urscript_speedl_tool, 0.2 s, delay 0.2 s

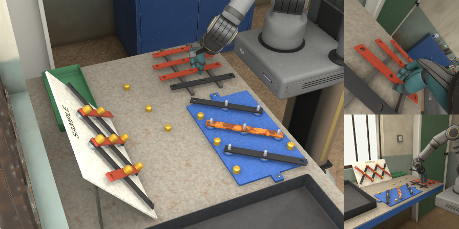R 89 811 1128, 0 100 0, -36 0 93, 13, tips 13 25 104, 21 50 105, 7 51 105. Base. Camera 830, 1 66 75, 100 -2 0

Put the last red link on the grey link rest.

speedl(in_tool([0.000, 0.000, 0.000, 0.00, 0.00, 0.00]), a=5)
rq_move(199)
set_thumb([-0.002, -0.026, 0.000])
set_index([0.002, 0.018, 0.003])
set_middle([0.002, 0.017, 0.003])
set_base([0.000, 0.000, 0.00])
